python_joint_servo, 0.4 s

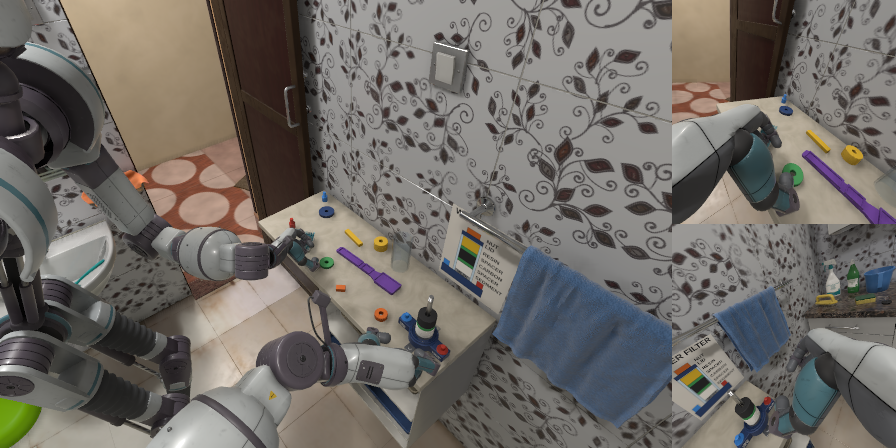R joints 25 69 -27 126 10 -49 128, 658 -332 968, 55 53 -64, 70 -72 1, 29, tips 24 24 134, 24 92 136, 8 54 93. L joints 22 13 -42 116 -45 -102 135, 573 107 813, 71 -1 -70, -1 -100 0, 30, tips 24 -23 134, 25 -93 136, 9 -54 92. Torso joints 509. Base. Camera 454 -675 1616, 18 73 -66, 96 -26 -3
right.servo_j([0.444, 1.196, -0.475, 2.191, 0.175, -0.861, 2.226])
right.gripper.move(0.029)
right.move_thumb(0.024, 0.024, 0.134)
right.move_index(0.024, 0.092, 0.136)
right.move_middle(0.008, 0.054, 0.093)
left.servo_j([0.377, 0.233, -0.731, 2.018, -0.792, -1.779, 2.355])
left.gripper.move(0.030)
left.move_thumb(0.024, -0.023, 0.134)
left.move_index(0.025, -0.093, 0.136)
left.move_middle(0.009, -0.054, 0.092)
torso.move(0.509)
base.move(0.000, 0.000, 0.000)

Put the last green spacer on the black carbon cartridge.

right.servo_j([0.443, 1.195, -0.476, 2.191, 0.174, -0.861, 2.225])
right.move_thumb(0.024, 0.025, 0.134)
right.move_index(0.025, 0.091, 0.136)
left.servo_j([0.399, 0.222, -0.721, 1.900, -0.770, -1.705, 2.413])
left.gripper.move(0.027)
left.move_thumb(0.024, -0.027, 0.134)
left.move_index(0.025, -0.090, 0.135)
